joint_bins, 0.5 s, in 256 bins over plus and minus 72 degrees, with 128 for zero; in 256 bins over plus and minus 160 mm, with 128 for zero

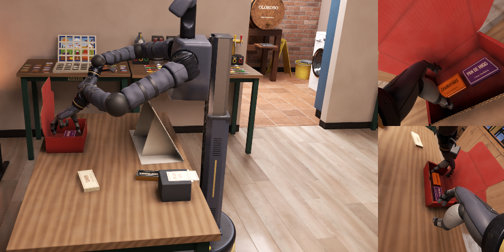R joints 74 50 -83 104 85 -51 -11, 521 -126 147, 0 0 -100, 46 89 0, 41, tips 15 19 124, 24 74 125, 6 75 125, -10 40 66, -21 39 60. L joints 65 30 -83 95 32 -75 75, 595 98 79, 0 0 -100, -100 -8 0, 94, tips 15 7 125, 24 -102 125, 7 -101 126, -10 -41 60, -22 -40 54. Torso joints 683. Base. Camera 197 1906 790, -9 -93 -35, -100 7 5

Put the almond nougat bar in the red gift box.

128 128 128 128 128 128 128 108 128 128 128 128 128 128 128 128 128 128 128 128 128 128 128 130 151 131 153 133 121 128 255 128 128 128 128 127 127 128 128 128 128 128 129 128 129 129 128 128 128 128
